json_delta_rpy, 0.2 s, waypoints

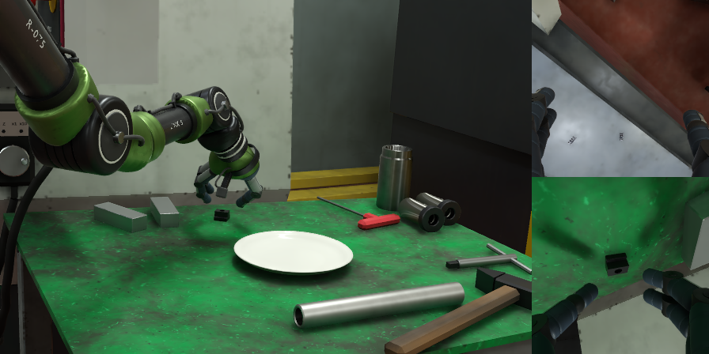R 772 33 852, 38 52 -76, -62 75 21, 46, tips 0 -32 145, 12 31 147, -12 31 146. L 407 622 745, 0 0 -100, -100 -9 0, 126, tips 0 75 145, 12 -74 147, -12 -74 147. Camera -272 -948 1266, 74 62 -25, 65 -75 5

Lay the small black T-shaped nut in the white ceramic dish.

{"right": {"position": {"x": 7.3, "y": 9.0, "z": -19.2}, "rotation": {"roll": 0.0, "pitch": 0.0, "yaw": -0.4}, "grip": 0.37, "thumb": {"thumb_x": 0.0, "thumb_y": -0.3, "thumb_z": 0.1}, "index": {"index_x": 0.0, "index_y": 0.3, "index_z": -0.1}, "middle": {"middle_x": 0.0, "middle_y": 0.3, "middle_z": -0.1}}}
